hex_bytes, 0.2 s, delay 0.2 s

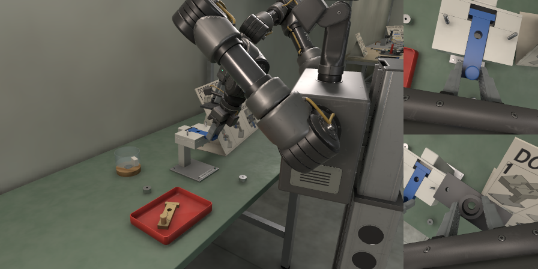R 58 326 1170, -39 92 -6, -14 0 99, 38. L 40 403 988, -37 88 28, 61 1 80, 29. Camera 570, 0 38 93, 100 0 0

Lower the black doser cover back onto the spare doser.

800800800800800800FEF7FB8007FF800800800986
